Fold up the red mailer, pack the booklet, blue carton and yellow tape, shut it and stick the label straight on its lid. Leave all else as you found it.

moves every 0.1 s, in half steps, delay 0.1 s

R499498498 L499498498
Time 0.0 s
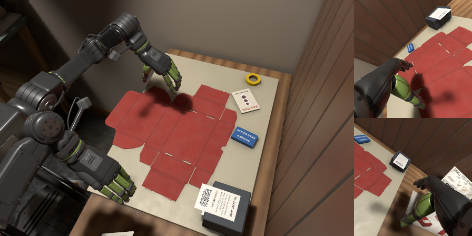C555 R453672324501600501591500459096t515488623i521606624m504606625r487607622l472604602e398637264 L477688416500600500409500542096t515512623i521394624m504394625r487393622l472396602e414689464

R499494498 L499494498
R499484498e501484502 L498482500e500486500
R498468500e501468502 L498468500e498472500
R498456500e501458504 L499454498e500460500
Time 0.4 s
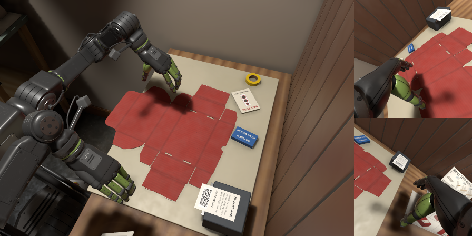C555 R453670324500600500591500459096t515488623i521606624m504606625r487607622l472604602e398636264 L477685416500600500409500542096t515512623i521394624m504394625r487393622l472396602e414687464

R498448500e499456506 L499446498e502454500
R498450500e499456504 L498448500e502456500
R498456500e501458502 L498458500e500462500
R499458498e501458502 L499458498e498460500
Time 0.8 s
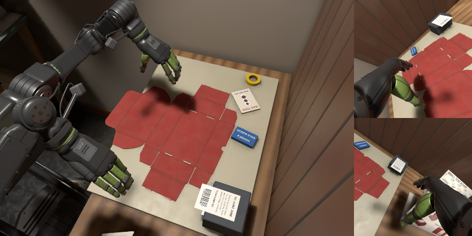C555 R453659324500600500591500459096t515488623i521606624m504606625r487607622l472604602e397627265 L477675416500600500409500542096t515512623i521394624m504394625r487393622l472396602e414678464

R499458498e501458502 L499456498e500460500
R497458497e501458502 L498456500e500460500
R496458499e501460502 L498458500e498462500
R498456500e501460502 L499458498e500460500
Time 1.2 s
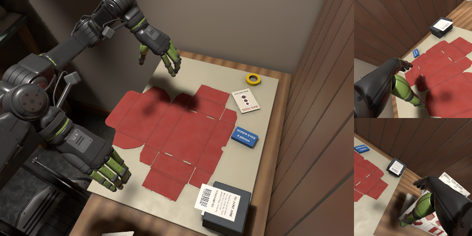C555 R453650324500600500591500459096t515488623i521606624m504606625r487607622l472604602e397617264 L477666416500600500409500542096t515512623i521394624m504394625r487393622l472396602e414669464

R498458500e501460502 L499456498e500462500
R499464498e502462500 L496462499e498466500
R499476498e504470501 L496476499e496478501
hold
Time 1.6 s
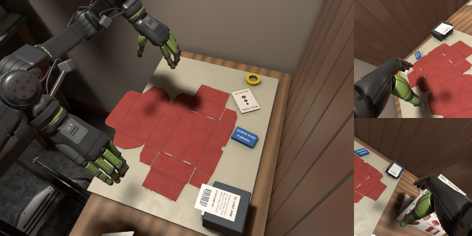C555 R453642324500600500591500459096t515488623i521606624m504606625r487607622l472604602e397609264 L477658416500600500409500542096t515512623i521394624m504394625r487393622l472396602e414660464

R496498499
hold
hold
hold
L500496500
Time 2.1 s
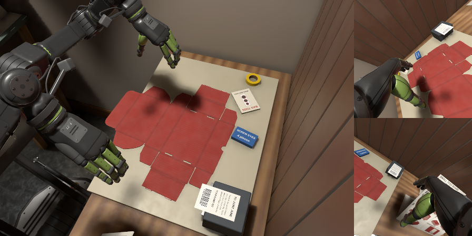C555 R453642324500600500591500459096t515488623i521606624m504606625r487607622l472604602e398607264 L477658416500600500409500542096t515512623i521394624m504394625r487393622l472396602e414659464

L509498504499496498500
L528504513493488494500
L551512525486480488500e502534492
R498498500 L573520539483472484500e508550485
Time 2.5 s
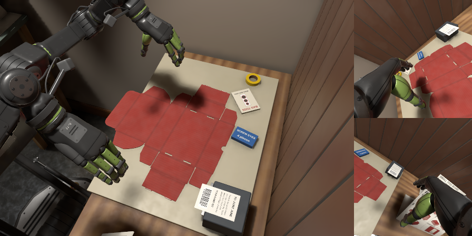C555 R453642324500600500591500459096t515488623i521606624m504606625r487607622l472604602e398607264 L480658417502600498408502538096t515512623i521394624m504394625r487393622l472396602e413660464

L591530547482466481500e511552482
L605544551484462480500e516558475
L612556548487462478500e523564465
L616564539491464477500e532566454
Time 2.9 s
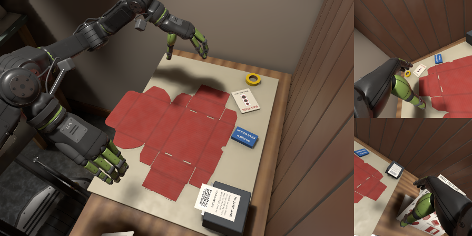C555 R453642324500600500591500459096t515488623i521606624m504606625r487607622l472604602e398607264 L503667428518597486402519511096t515512623i521394624m504394625r487393622l472396602e416670460

L615570525498468477500e538564446
L611568503506474477500e542556440
L601558482510482478500e545546437
L591546467514488479500
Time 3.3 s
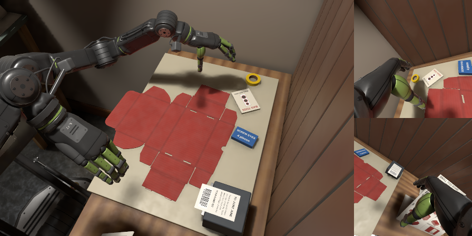C555 R453642324500600500591500459096t515488623i521606624m504606625r487607622l472604602e398607264 L529681432535593491407534490096t515512623i521394624m504394625r487393622l472396602e424682449

L577532455516494479500
L562516451515498481500
L544508457514500485500
L526500469509500490500
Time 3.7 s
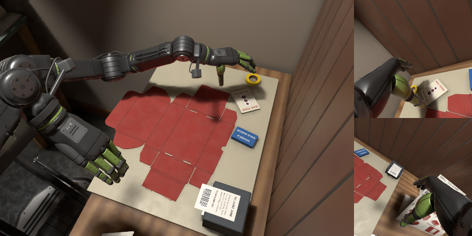C555 R453642324500600500591500459096t515488623i521606624m504606625r487607622l472604602e398607264 L545688423547588502412547491096t515512623i521394624m504394625r487393622l472396602e433688437

L510498484503500495500
hold
hold
hold
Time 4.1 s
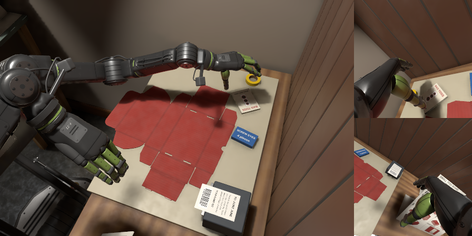C555 R453642324500600500591500459096t515488623i521606624m504606625r487607622l472604602e398607264 L548688421549587504414550492096t515512623i521394624m504394625r487393622l472396602e435689433

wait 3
L497492497
hold
L496494499
hold
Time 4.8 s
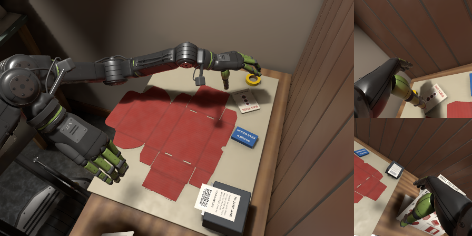C555 R453642324500600500591500459096t515488623i521606624m504606625r487607622l472604602e398607264 L548688421550587504414550492096t515512623i521394624m504394625r487393622l472396602e435689433

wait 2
R498500501502500500500
R498502508508502500500
R498508516516504502500e504504501
R498512526524504504500e502506499
R497516536533508506500e505510497
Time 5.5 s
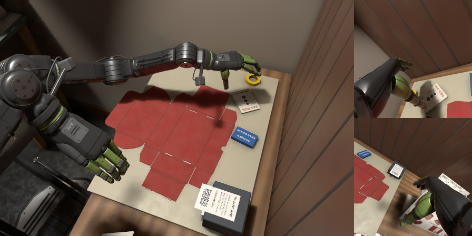C555 R453643326500600506591503458096t515488623i521606624m504606625r487607622l472604602e398608264 L548688421550587504414550492096t515512623i521394624m504394625r487393622l472396602e435689434

R497518547543512511500e509516498
R497516555550516513500e509518496
R495512563558520516500e510520494
R495506571566526523500e510524492
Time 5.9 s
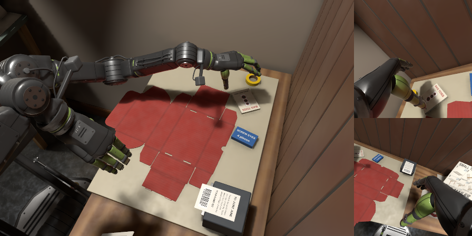C555 R453647336495595531587519455096t515488623i521606624m504606625r487607622l472604602e399611263 L548688421550587504414550492096t515512623i521394624m504394625r487393622l472396602e435689434

R496498573573532529500e510526492
R498486574580536536500e511532490
R503472571585542546500e511532490
R511460563589548555500e511534490
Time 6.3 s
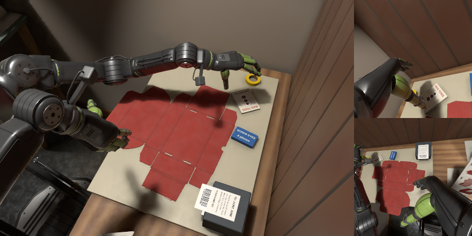C555 R452647353491566575570557458096t515488623i521606624m504606625r487607622l472604602e401616261 L548688421550587504414550492096t515512623i521394624m504394625r487393622l472396602e435689434

R522450551592552562500e511536490
R536444538594554571500e509538490
R549440518594556579500e510540492
R563444497596556588500e510544492
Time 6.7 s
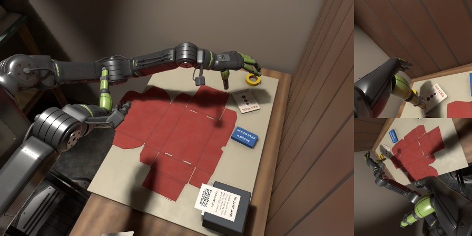C555 R458633368514496599518598501096t515488623i521606624m504606625r487607622l472604602e403623259 L548688421550587504414550492096t515512623i521394624m504394625r487393622l472396602e435689434

R576450478599554593500e508544492
R588466460598552595500
R594484447598550596500
R596504437600548595500
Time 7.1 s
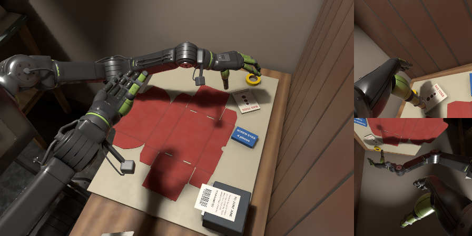C555 R474623365559463571474575561096t515488623i521606624m504606625r487607622l472604602e405632257 L548688421550587504414550492096t515512623i521394624m504394625r487393622l472396602e435689434

R591524434599546591500
R584544436594546585500
R574562442590544578500e517540525
R564578452585544571500e516540529 Le500498498
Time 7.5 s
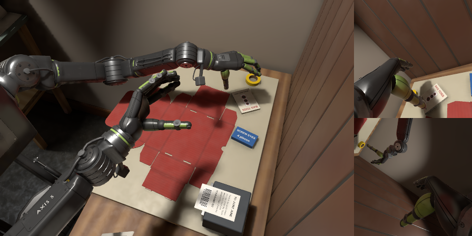C555 R496626350597487521478492597096t515488623i521606624m504606625r487607622l472604602e407641258 L548688421550587504414550492096t515512623i521394624m504394625r487393622l472396602e435689434

R551588459581544565500e516542535
R536596470573544562500e515540539
R522594479565544553500e513536540
R512594486558542548500e512532542
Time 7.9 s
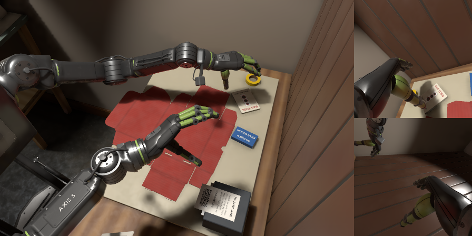C555 R511649338591541495533434567096t515488623i521606624m504606625r487607622l472604602e410650264 L548688421550587504414550492096t515512623i521394624m504394625r487393622l472396602e435689433

R502588492549540543500e512528544
R493584496542536539500e510526542
R485572500535534532500e505524536
R484564500528530528500e506518534
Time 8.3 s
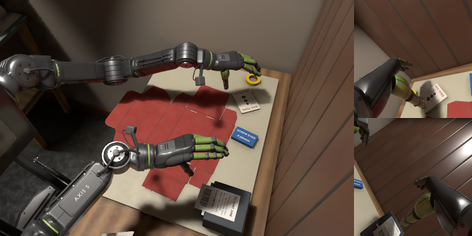C555 R512670336570571493570433525096t515488623i521606624m504606625r487607622l472604602e412656272 L548688421550587504414550492096t515512623i521394624m504394625r487393622l472396602e435689434

R483552502523524522500e507510531
R485540502516520518500
R485528500511516513500
R489516501508510508500
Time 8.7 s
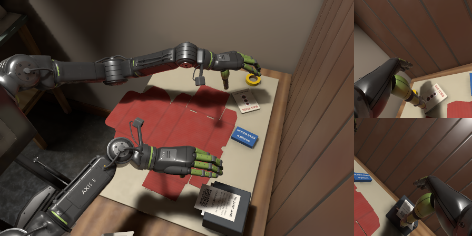C555 R508683337555583495583445499096t515488623i521606624m504606625r487607622l472604602e413660278 L548688421550587504414550492096t515512623i521394624m504394625r487393622l472396602e435689434

R494506499
hold
hold
hold
hold
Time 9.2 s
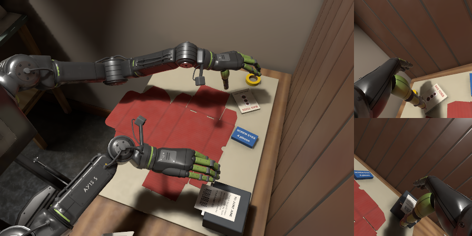C555 R507686337552586496585448493096t515488623i521606624m504606625r487607622l472604602e413661279 L548688421550587504414550492096t515512623i521394624m504394625r487393622l472396602e435689433

hold
R494494499
hold
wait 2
R497512497t500511501i500489501m500488500r500488500l500491505 L496510499t500489501i500511501m500512500r500512500l500509505
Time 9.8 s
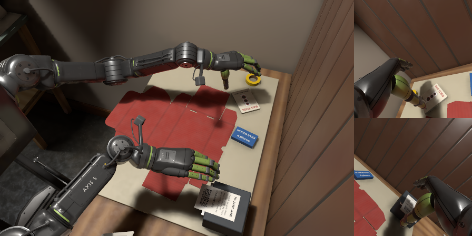C555 R507685337552586496585448493096t515488623i521606624m504606625r487607622l472604602e413661279 L548688421550587504414550492096t515512623i521394624m504394625r487393622l472396602e435689433

R497526497 L496524499
R498534500t500514501i500487500m500488500r500489500l501491504e497516505 L498532500t500486501i500513500m500512500r500511500l501509504
R498534500t500512500i500489500m500488500r500488500l501490503e499512506 L498530500t500488500i500511500m500512500r500512500l501509503
R496534499t500512500i500488500m500488500r500488500l500492502 L496528499t500488500i500512500m500512500r500512500l500508502
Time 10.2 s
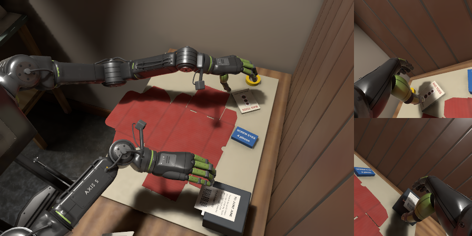C555 R507691337552586496585448493076t515501625i521592625m504593625r488594622l472594607e412663279 L548693421550587504414550492076t515499625i521408625m504407625r488406622l472406607e434691433

R496534499t500511500i500490500m500488500r500488500l500491501 L496528499t500489500i500510500m500512500r500512500l500509501
R496530499t500510500i500495500m500498500r500495500 L498528500t500490500i500505500m500502500r500506500l500506501
R496532499t500502500i500497500m500497500r500497500l500495500 L498530500t500498500i500503500m500503500r500503500l500505500
R496530499t500509499i500493499m500496499l500498500 L496526499502500499500t500491499i500507499m500504499r500501500
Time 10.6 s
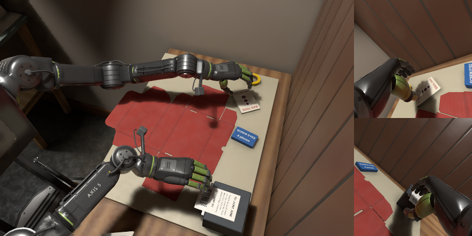C555 R507699337552585496585448493051t515515625i521581625m504582625r488581622l473583609e412667279 L548700421550587504414550492051t515485625i521419625m504418625r488419622l473416609e432694433

R498526500t501522495i500486498m500491498 L496522499t501478495i500514498m500509498
R498524500t500499500i500501500m500499500 L496518499t500501500i500499500m500501500
R496522499t500491501 L498516500t500509501
R496522499m500504502 L499516498
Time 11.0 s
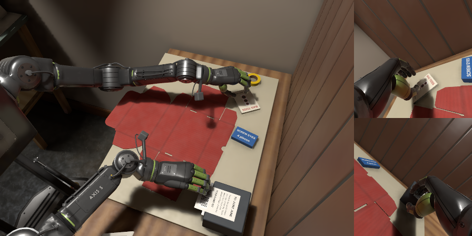C555 R507704337552585496585448493037t515524623i521574625m504577624r488580622l472582609e411671280 L547706421550586505414550493036t515476623i521426625m504423625r488420622l472419609e430696432

R499528498 L499518498
R501532496m500501502 L500516500
R503536497e498506508 L502514500
R503538495m501498503 L502512499
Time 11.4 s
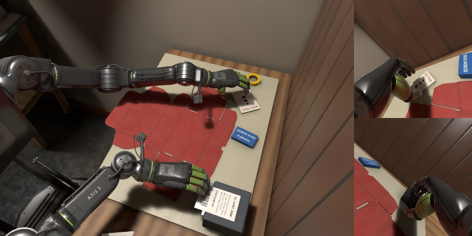C555 R506705337554584495584445493051t515514624i521579625m503582623r488580622l472582609e410673281 L547709421550586505414550492049t515485624i521421625m504421625r488420622l472418609e430697431

R505540495m501496504 L505512497
Rm502494504 L505508497
R506538493m502492504r500499500 L505504497
Rm502490504
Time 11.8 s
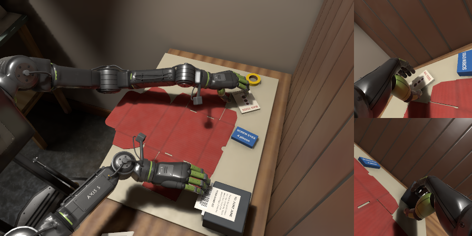C555 R506706337556583495582444493053t515514624i521579625m503586624r487581622l472582609e410673281 L547710421550586505414551492050t515486624i521421625m504421625r488420622l472418609e429698431

Rm502488503
Rm502487503
Rm502485502
Rm501484502 L505504497
Rm501482501 L509506496
Rm501481500 L509506496
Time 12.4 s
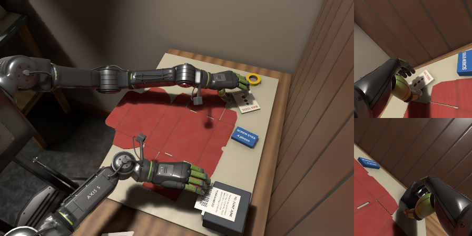C555 R506706337557582494582443494054t515514624i521579625m504587626r488580622l472582609e410673281 L547711421550586505414551492050t515486624i521421625m504421625r488420622l472418609e429698430

Rm501480499 L507504498
Rm501479498
Rm501478498
Rm501477498
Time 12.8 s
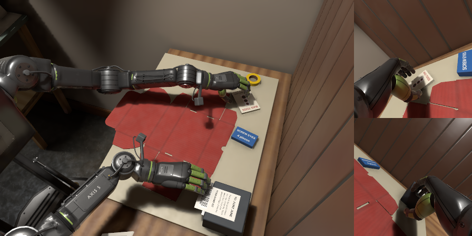C555 R506706337557582494582443494053t515514624i521579625m504586626r488580622l472582609e410673281 L548711421550586505414551493050t515486624i521421625m504421625r488420622l472418609e430698430

R503542495m501476497 L505504497
R500550500m501475497 L507512498
R499556504m501474496 L507522496
R499556504m502473496 L509524496
Rm502470496 L509522498
